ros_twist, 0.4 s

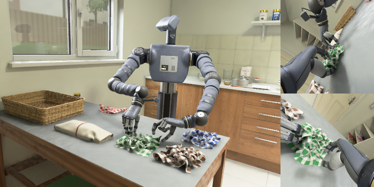R 643 -143 39, 3 -1 -100, 94 -34 4, 31, tips 15 23 124, 24 70 125, 6 70 125, -10 40 66, -21 39 59. L 672 -2 44, 30 -56 -77, 4 82 -58, 42, tips 15 -19 125, 24 -76 126, 6 -75 125, -10 -40 66, -21 -39 60. Base. Camera 1668 62 463, -97 -16 -21, -17 98 4

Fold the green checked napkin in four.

right_twist: {linear: {x: 0.000, y: 0.003, z: -0.028}, angular: {x: 0.00, y: 0.00, z: 0.00}}
right_gripper: {position: 0.031}
right_thumb: {thumb_x: 0.000, thumb_y: 0.000, thumb_z: 0.000}
right_index: {index_x: 0.000, index_y: 0.000, index_z: 0.000}
right_middle: {middle_x: 0.000, middle_y: 0.000, middle_z: 0.000}
right_ring: {ring_x: 0.000, ring_y: 0.000, ring_z: 0.000}
right_little: {little_x: 0.000, little_y: 0.000, little_z: 0.000}
left_twist: {linear: {x: 0.000, y: 0.000, z: 0.000}, angular: {x: 0.00, y: 0.00, z: 0.00}}
left_gripper: {position: 0.042}
left_thumb: {thumb_x: 0.000, thumb_y: 0.000, thumb_z: 0.000}
left_index: {index_x: 0.000, index_y: 0.000, index_z: 0.000}
left_middle: {middle_x: 0.000, middle_y: 0.000, middle_z: 0.000}
left_ring: {ring_x: 0.000, ring_y: 0.000, ring_z: 0.000}
left_little: {little_x: 0.000, little_y: 0.000, little_z: 0.000}
cmd_vel: {linear: {x: 0.000, y: 0.000}, angular: {z: 0.000}}
